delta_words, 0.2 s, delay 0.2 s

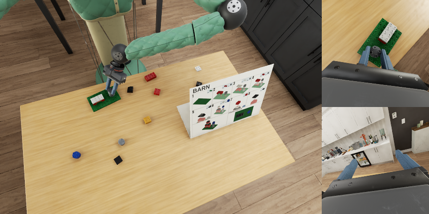R -386 180 214, 52 7 -85, -85 14 -51, 110. L -218 803 449, -34 81 -48, -82 0 57, 30. Camera 857, 6 91 40, 100 -6 0

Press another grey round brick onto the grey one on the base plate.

R away 1 tipaway 0 L down 12 close 12
